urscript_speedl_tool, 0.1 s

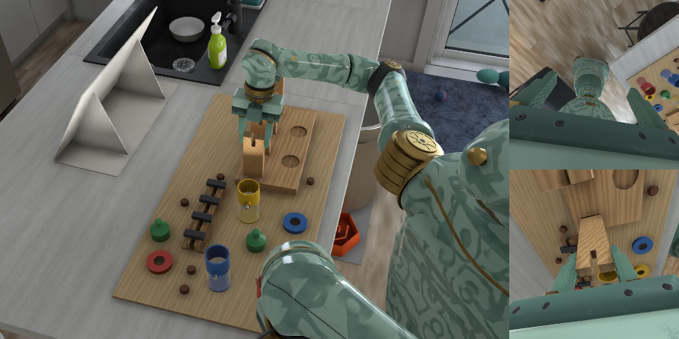R 3 905 987, -8 99 -13, 97 5 -23, 50. L 47 686 306, 0 100 0, -40 0 92, 110. Base. Camera 1983, 0 71 70, 100 0 0

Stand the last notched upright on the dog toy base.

speedl(in_tool([0.045, -0.019, 0.006, -0.13, -0.29, 0.05]), a=5) # right
rq_move(173) # right
speedl(in_tool([0.000, 0.000, 0.000, 0.00, 0.00, 0.00]), a=5) # left
rq_move(0) # left
set_base([0.000, 0.000, 0.00])
